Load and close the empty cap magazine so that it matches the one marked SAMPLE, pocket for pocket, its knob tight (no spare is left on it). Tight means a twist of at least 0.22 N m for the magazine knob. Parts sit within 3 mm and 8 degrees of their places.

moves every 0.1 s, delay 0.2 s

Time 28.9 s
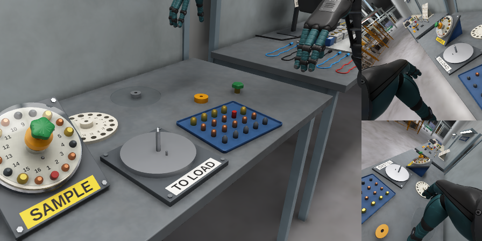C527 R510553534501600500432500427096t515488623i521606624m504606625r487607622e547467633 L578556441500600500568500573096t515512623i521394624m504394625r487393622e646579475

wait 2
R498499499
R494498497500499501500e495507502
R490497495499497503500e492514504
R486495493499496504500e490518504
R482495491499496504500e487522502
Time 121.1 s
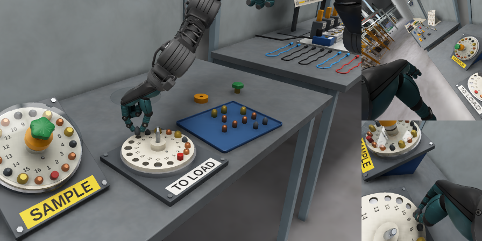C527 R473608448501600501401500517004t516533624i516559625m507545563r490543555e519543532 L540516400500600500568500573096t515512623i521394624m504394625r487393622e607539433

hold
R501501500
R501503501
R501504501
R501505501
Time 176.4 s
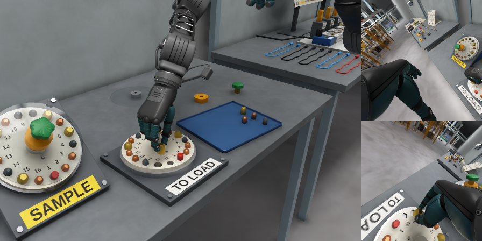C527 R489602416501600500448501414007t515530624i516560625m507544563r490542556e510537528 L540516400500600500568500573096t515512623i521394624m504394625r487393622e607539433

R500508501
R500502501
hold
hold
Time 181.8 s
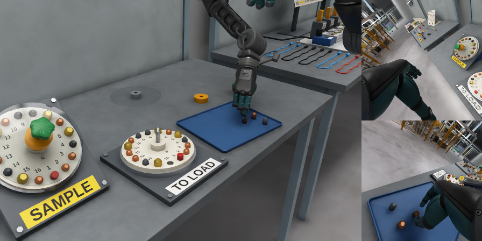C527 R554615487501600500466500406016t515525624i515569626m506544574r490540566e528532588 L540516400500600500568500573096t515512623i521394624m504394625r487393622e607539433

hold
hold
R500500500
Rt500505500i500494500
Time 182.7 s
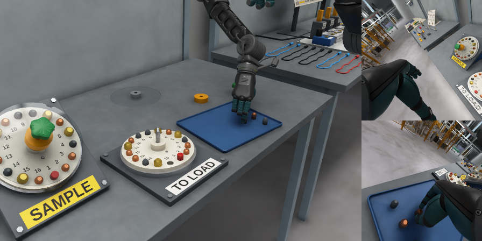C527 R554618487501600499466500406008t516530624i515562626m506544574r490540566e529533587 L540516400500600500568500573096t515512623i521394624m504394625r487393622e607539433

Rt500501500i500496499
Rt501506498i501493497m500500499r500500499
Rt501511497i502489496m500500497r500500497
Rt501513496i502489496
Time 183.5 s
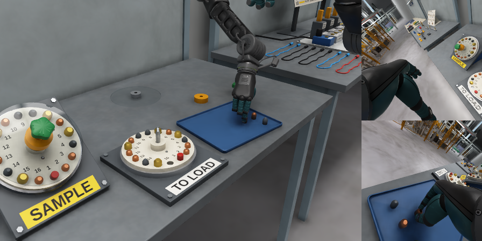C527 R554617487501600499466500406003t515532624i516558626m506544571r490540562e529533587 L540516400500600500568500573096t515512623i521394624m504394625r487393622e607539433

R474480469500497500500t501508498i501491497m500500497
R467487459500496500500t501505499i501494499m500500497r500501498
R465492457500497500500
R464494456500497500500i501494498
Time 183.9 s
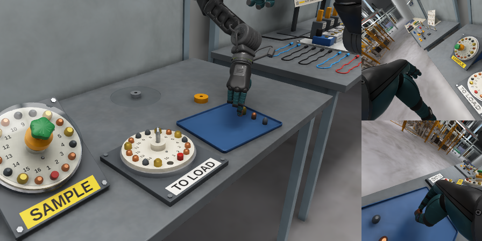C527 R546608478501600499469500405004t515532624i516558626m506544567r490541559e522532584 L540516400500600500568500573096t515512623i521394624m504394625r487393622e607539433

R463495456500497500500r500501501
R463495456500496500500t500507498m500500501e479503463
R464495456500496500500t500508498i501493498e479500462
R464494456500497500500t500509497i501491497m500500499r500500499e482499462
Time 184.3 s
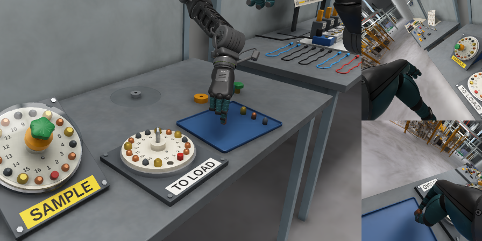C527 R531605459501600500473500404005t515531625i516558626m507544566r490542559e515535571 L540516400500600500568500573096t515512623i521394624m504394625r487393622e607539433

R464494456500497500500t501510497i502490497m500500498r500500498e484498462
R464495457500497500500t501511497i502489496m500500497r500501497e485497461
R464495457500497500500t501512497i502488496m500501498
R465495457499497500500
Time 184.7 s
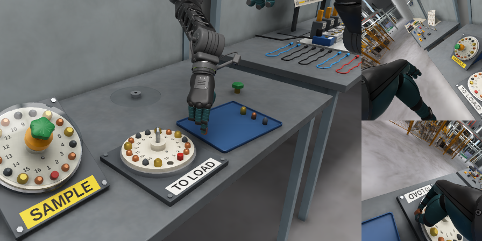C527 R516603441501600500479500402004t515532624i516558626m507544565r490542558e507535554 L540516400500600500568500573096t515512623i521394624m504394625r487393622e607539433

R466496458499497500500
R470501464500497501500t502512496m500500499
R475506471500497501500
R486514483
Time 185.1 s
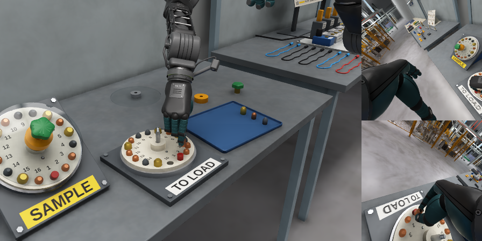C527 R501602423501600500483500401004t515533624i516558626m507545563r490543556e502533537 L540516400500600500568500573096t515512623i521394624m504394625r487393622e607539433

R495518494
R500514500
Rt500508498i501491497
Rt501505499i501494498m500500501r500500501
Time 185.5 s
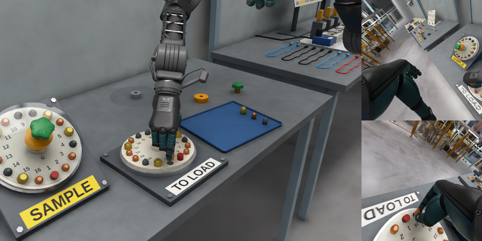C527 R496608417501600500485500401004t516533624i516558626m507545563r490543556e503532527 L540516400500600500568500573096t515512623i521394624m504394625r487393622e607539433

Rm500499503r500499502
hold
R499501500t500506498m500499503r500499502
R498502500
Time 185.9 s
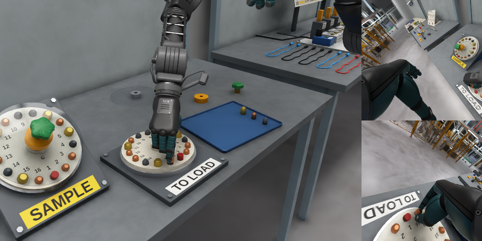C527 R496608417500600500485500401004t516532624i516558626m507544564r490542558e503532527 L540516400500600500568500573096t515512623i521394624m504394625r487393622e607539433

R499503500
R500504500
R501505500
R500504500
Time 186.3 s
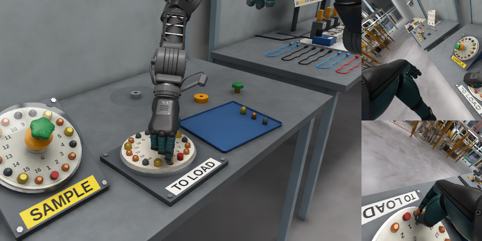C527 R496609417500600500485500401004t515532624i516558626m507544567r490542559e503532527 L540516400500600500568500573096t515512623i521394624m504394625r487393622e607539433

hold
hold
R500500500
hold
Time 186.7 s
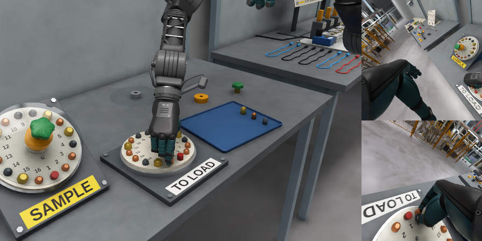C527 R496611417500600500485500401004t515532624i516558626m507544567r490542559e504532526 L540516400500600500568500573096t515512623i521394624m504394625r487393622e607539433

Rt501505499i501496499
Rt500502500i500499500
Rt500499500i500501500
Rt500497500i499503500
Rt500495500i499505500
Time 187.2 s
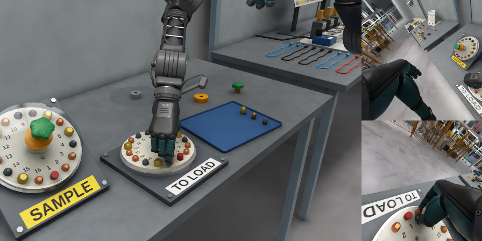C527 R496611417500600500485500401005t515532624i516559626m507544567r490542559e504532526 L540516400500600500568500573096t515512623i521394624m504394625r487393622e607539433

Rt500493500i499509499m500500502r500499503
Rt500497500i500506499m500501504r500499505
Rr500499505
R500498500i500501500m499501503r500499504
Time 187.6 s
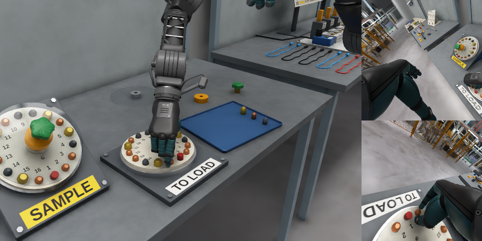C527 R496611417500600500485500401012t515527624i515564626m507544567r490542560e504532526 L540516400500600500568500573096t515512623i521394624m504394625r487393622e607539433

R500489500
R499479501m500500502
R498470507
R496467514
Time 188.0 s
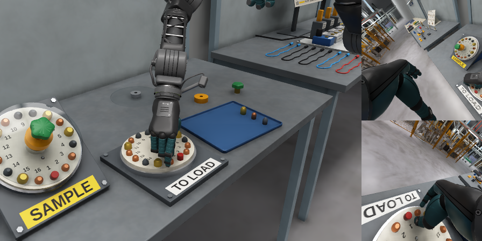C527 R496609417500600500485500401016t515526624i515568625m506545571r490540565e503532527 L540516400500600500568500573096t515512623i521394624m504394625r487393622e607539433

R494472524m500499501e483488528
R492479530
R491485530m500499501
R493488526m500500501
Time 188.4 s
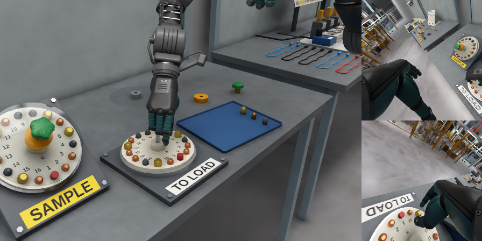C527 R494596422500600499485499401015t515526624i515568625m507544573r490540566e498529535 L540516400500600500568500573096t515512623i521394624m504394625r487393622e607539433

R494491521
R495493516
R497497509
hold
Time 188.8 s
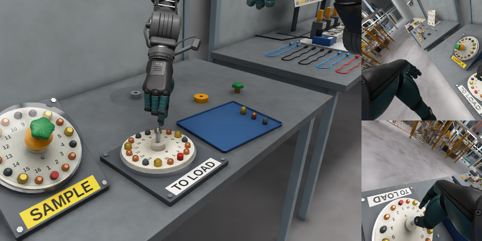C527 R491591434500600500485500401015t515526624i515568625m507544574r490540566e494524547 L540516400500600500568500573096t515512623i521394624m504394625r487393622e607539433

hold
R500500500
hold
Rt500496501i500505502m499500505
Rt500485502i500517502m499504521
Rt500472501i503525501m498525543
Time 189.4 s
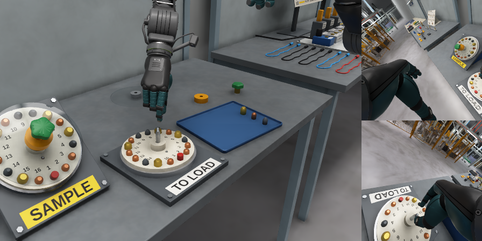C527 R490590436500600500485500401015t515526624i515568625m507544574r490540566e493523549 L540516400500600500568500573096t515512623i521394624m504394625r487393622e607539433

Rt500468498i506526498m499549544
Rt500477497i506520497m501556527
Rt500488497i506512497m502539507
Ri503506499m502518500
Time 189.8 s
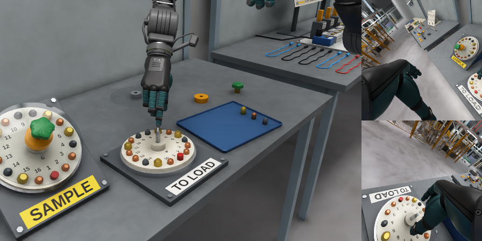C527 R490590436500600500485500401065t515500626i518594627m504567618r490540566e493523549 L540516400500600500568500573096t515512623i521394624m504394625r487393622e607539433

hold
Rm500502500
hold
hold
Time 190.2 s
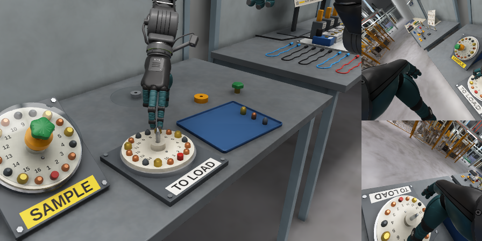C527 R490590436500600500485500401096t515488623i523606624m506606625r490540566e493523549 L540516400500600500568500573096t515512623i521394624m504394625r487393622e607539433

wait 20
R496502513500506500500t500512501i500490501m500493500
R492505528500513500500t500517501i500485501m500488500
R490507539500517500500t500515501i500486501m500488500
R489507540500519500500t500513500i500488500m500488500
R488507540500519500500t500507500i500489500m500488500
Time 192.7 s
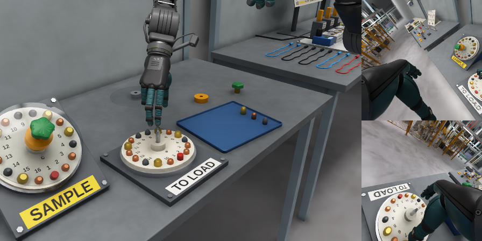C527 R488591442500600500476500403085t515498624i523596625m506600625r490540566e494523554 L540516399500600500568500573096t515512623i521394624m504394625r487393622e607539433

R488507541500519500500t500506500i500496500m500489500
R488507542500520500500t500503500i500497500m500495500
R488507542500520500500t500501500m501500500
R488508541500519500500t500505500i500496500m500499500r500500499
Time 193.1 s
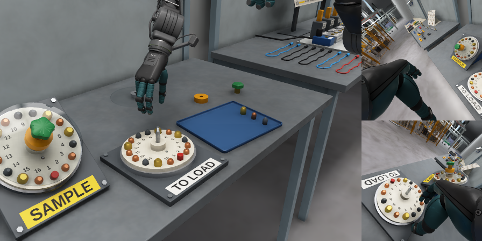C527 R484594459500600500451500413058t515510624i523583625m506585625r490540566e498522569 L540516400500600500568500573096t515512623i521394624m504394625r487393622e607539433

R488508541500519500500t500502500i500499500m500498500r500501500
R488507541500520500500t500506500i500497500m500495500r500500499
R488507542500520500500t500498500i500501500m500499500r500500501e505486520
R488507542501520500500
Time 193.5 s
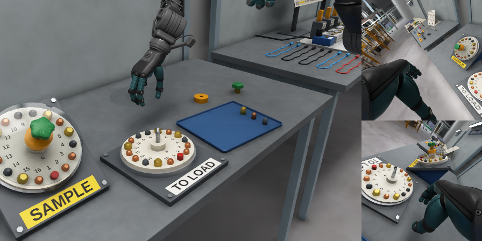C527 R479597476501600499428500430052t515514624i523580626m506582625r490540565e501518580 L540516400500600500568500573096t515512623i521394624m504394625r487393622e607539433

R487507541501519500500
R488508541500519500500
R488508541500520500500
R488507541500520500500
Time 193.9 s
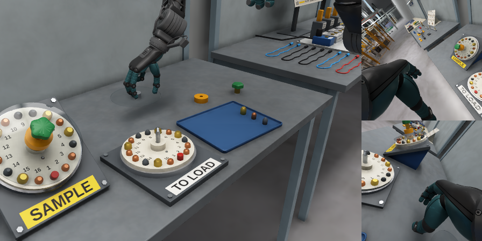C527 R473600494501600499411500454053t515513624i523581626m506581625r490540566e504512588 L540516400500600500568500573096t515512623i521394624m504394625r487393622e608539434

R488507541501519500500
R488507542501519500500
R488507542501520500500e499487508
R488508541500520500500
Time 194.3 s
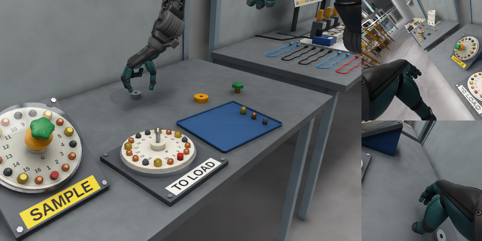C527 R468603511501600499402501481054t515512624i523581626m506581625r490540566e505507594 L540516400500600500568500573096t515512623i521394624m504394625r487393622e608539434

R487508541500519501500
R489509539500519500500
R490511535501517500500
R493514524501512500500
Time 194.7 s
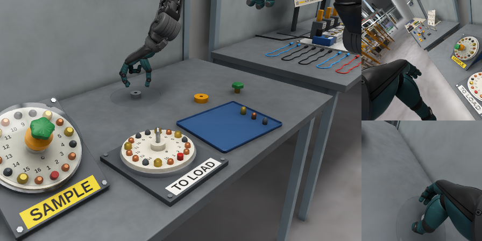C527 R463606529500600499400500510054t515512624i523581626m506581625r490540566e505502598 L540516400500600500568500573096t515512623i521394624m504394625r487393622e607539433

R497517512501507500500
R499512504
hold
hold
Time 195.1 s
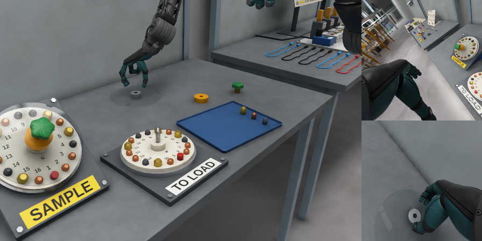C527 R460612540500600500404501528054t515512624i523581626m506581625r490540566e508504598 L540516400500600500568500573096t515512623i521394624m504394625r487393622e607539433

hold
R501508500
R501515501
R501517500
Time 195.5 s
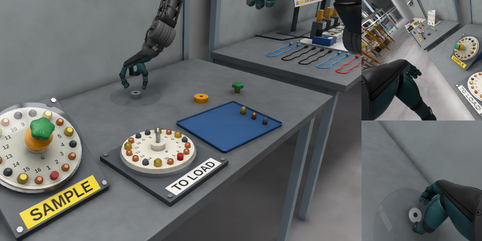C527 R460613540500600500404500529054t515512624i523581626m506581625r490540566e509506598 L540516400500600500568500573096t515512623i521394624m504394625r487393622e607539433

R501513500
R500507499
hold
hold
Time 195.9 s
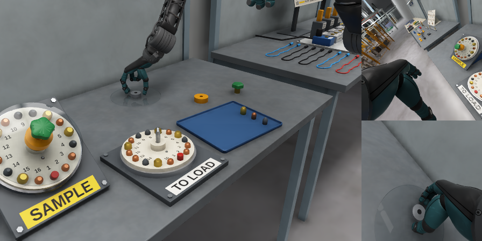C527 R460619540500600500404500528054t515512624i523581626m506581625r490540566e511511597 L540516400500600500568500573096t515512623i521394624m504394625r487393622e607539433

hold
Rt500505500i500495500m500495500
hold
Rt500505500i500495500m500495500
Rt500504500i500495500m500495500
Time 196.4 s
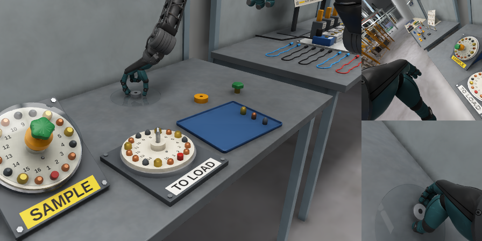C527 R461620540500600500404500528049t515514624i523579626m506579625r490540566e512512597 L540516400500600500568500573096t515512623i521394624m504394625r487393622e607539433

Rt500504500i500494500m500495500
Rt500504500i500494500m500495500
Rt500504500i500494500m500495500
Rt500504500i500499500m500495500
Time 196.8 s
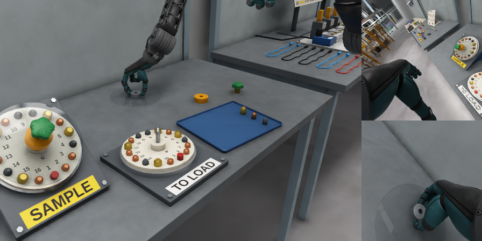C527 R461620540500600500404500528037t515520624i523572626m506572625r490540566e512512597 L540516400500600500568500573096t515512623i521394624m504394625r487393622e607539433

Rt500501500i500498500m500499500
Rt500509498i500495498m500497498r500500499
Rt501516496i499491498m500493497r500500497
Rt501514497i499492498
R500492500t501514497i499492498r500500497
R499479500499499500500r500500497e489478506
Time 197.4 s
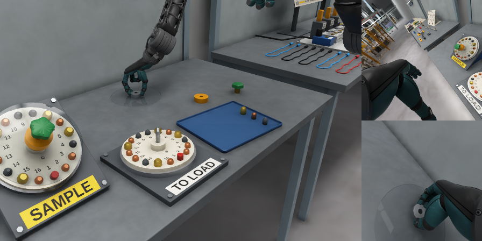C527 R461620540500600500404500528032t515522624i524569625m506570625r490540564e512512597 L540516400500600500568500573096t515512623i521394624m504394625r487393622e607539433

R501468492499496500500r500500497e484471505
R504465477500491500500t502515497i499491498m500493498r500500497e485477501
R511471462500488500500t502517496m500492498r500500497e490492496
R513480452500486500500t502519495i499490497m499491497e497509492
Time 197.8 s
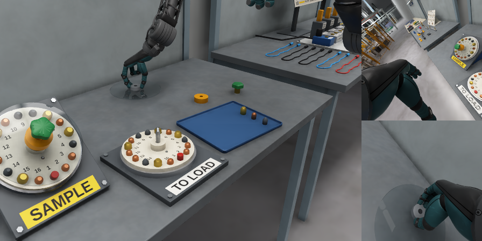C527 R461610538500600499403500525032t515522624i524569625m506569625r490540560e508504598 L539516400500600500568500573096t515512623i521394624m504394625r487393622e607539433

R514486448500486500500t502520495i498489497r500501498e501521488
R514488446500486500500e502526485
R514488446500486500500r500501499e502526482
R514488447500486500500e501525480
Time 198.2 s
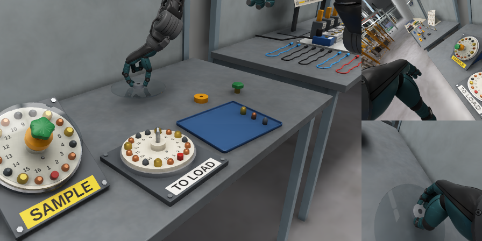C527 R466602518500600500400500505031t515523624i524569625m506569625r490541557e506506595 L540516400500600500568500573096t515512623i521394624m504394625r487393622e607539433

R514488447500486500500r500501499e500524477
R514489447500485500500
R514488447499485500500
R514489447499486500500
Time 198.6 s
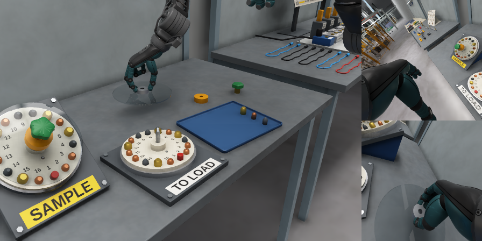C527 R472597495500600500401500484031t516523624i523569625m505568625r490542556e507517587 L540516400500600500568500573096t515512623i521394624m504394625r487393622e607539433

R514488447500486500500
R514488446500486500500
R514488447500486500500e495515463
R514488447499486500500e495512462
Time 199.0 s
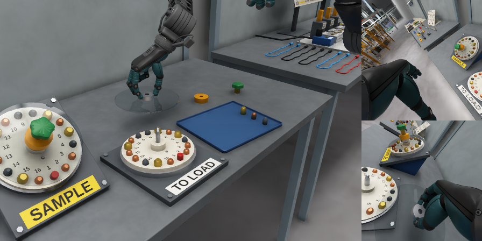C527 R478593473500600500407500464031t516523624i523569625m505568625r490542556e506527574 L540516400500600500568500573096t515512623i521394624m504394625r487393622e607539433

R514488447499486499500e496510461
R514489448500486499500e498508460
R512493452500487500500e499506462
R511498458499489500500e500504467
